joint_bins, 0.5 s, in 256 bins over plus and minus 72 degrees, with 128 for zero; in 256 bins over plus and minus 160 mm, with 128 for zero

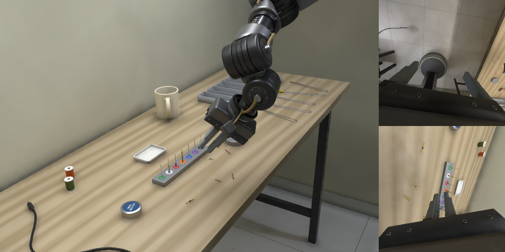R joints 51 44 -66 69 -82 -62 -99, 534 -545 98, 13 -62 -78, 46 -66 60, 12. L joints 125 -15 -131 85 -41 37 -166, 510 -53 366, 0 0 -100, 0 -100 0, 110. Torso joints 884. Camera 1218 -20 562, -69 -58 -43, -63 78 -5

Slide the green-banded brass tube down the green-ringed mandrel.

147 128 87 121 146 176 44 28 128 128 128 128 128 128 128 255 127
